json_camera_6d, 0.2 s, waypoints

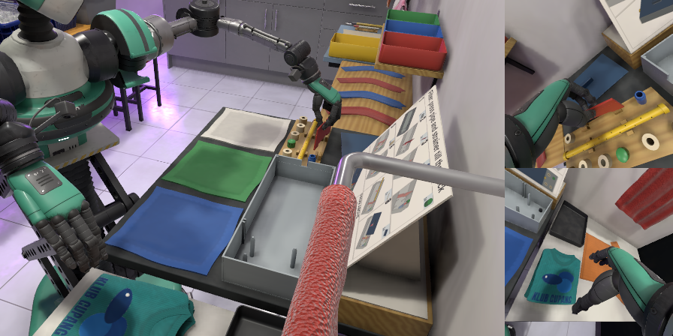R -284 114 634, -5 82 57, 83 35 -43, 96, tips 15 -12 123, 21 106 124, 4 106 125, -13 107 122, -28 104 102. L 213 -132 1186, -4 82 56, -95 -21 24, 0, tips 16 -40 124, 28 -51 124, 5 -55 125, -10 -43 56, -22 -42 51. Base. Camera 664, 4 -82 -57
{"right": {"position": [-0.284, 0.114, 0.634], "rotation": [0.554, -0.447, 0.703, 0.831, 0.352, -0.431], "gripper": 0.096, "thumb": [0.015, -0.012, 0.123], "index": [0.021, 0.106, 0.124], "middle": [0.004, 0.106, 0.125], "ring": [-0.013, 0.107, 0.122], "little": [-0.028, 0.104, 0.102]}, "left": {"position": [0.213, -0.132, 1.186], "rotation": [-0.318, 0.525, -0.789, -0.947, -0.210, 0.241], "gripper": 0.000, "thumb": [0.016, -0.040, 0.124], "index": [0.028, -0.051, 0.124], "middle": [0.005, -0.055, 0.125], "ring": [-0.010, -0.043, 0.056], "little": [-0.022, -0.042, 0.051]}, "base": [0.000, 0.000, 0.000]}

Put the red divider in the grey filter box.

{"right": {"position": [-0.284, 0.114, 0.634], "rotation": [0.554, -0.447, 0.703, 0.831, 0.352, -0.431], "gripper": 0.096, "thumb": [0.015, -0.012, 0.123], "index": [0.021, 0.106, 0.124], "middle": [0.004, 0.106, 0.125], "ring": [-0.013, 0.107, 0.122], "little": [-0.028, 0.104, 0.102]}, "left": {"position": [0.209, -0.147, 1.167], "rotation": [-0.347, 0.515, -0.784, -0.937, -0.233, 0.262], "gripper": 0.001, "thumb": [0.018, -0.073, 0.107], "index": [0.019, -0.037, 0.117], "middle": [0.005, -0.040, 0.117], "ring": [-0.010, -0.044, 0.055], "little": [-0.021, -0.041, 0.051]}, "base": [0.000, 0.000, 0.000]}
